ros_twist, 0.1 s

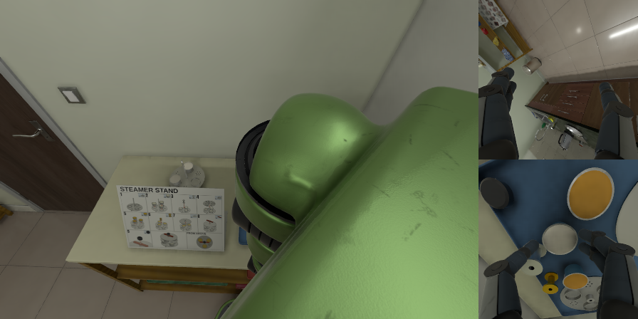R -31 -614 51, 0 0 -100, 96 28 0, 62, tips 0 -39 145, 12 39 147, -12 39 147. L 531 583 229, 49 31 -81, -87 19 -46, 126, tips 0 75 145, 12 -74 147, -12 -74 147. Base. Head -60 49. Camera 71 -67 932, 33 -57 -75, -87 -50 0

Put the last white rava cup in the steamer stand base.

right_twist: {linear: {x: 0.002, y: 0.000, z: -0.023}, angular: {x: 0.00, y: 0.00, z: 0.00}}
right_gripper: {position: 0.053}
right_thumb: {thumb_x: 0.000, thumb_y: 0.015, thumb_z: 0.000}
right_index: {index_x: 0.000, index_y: -0.014, index_z: 0.000}
right_middle: {middle_x: 0.000, middle_y: -0.014, middle_z: 0.000}
left_twist: {linear: {x: 0.000, y: 0.000, z: 0.000}, angular: {x: 0.00, y: 0.00, z: 0.00}}
left_gripper: {position: 0.126}
left_thumb: {thumb_x: 0.000, thumb_y: 0.000, thumb_z: 0.000}
left_index: {index_x: 0.000, index_y: 0.000, index_z: 0.000}
left_middle: {middle_x: 0.000, middle_y: 0.000, middle_z: 0.000}
cmd_vel: {linear: {x: 0.000, y: 0.000}, angular: {z: 0.00}}
head: {pan: 0.00, tilt: 0.00}
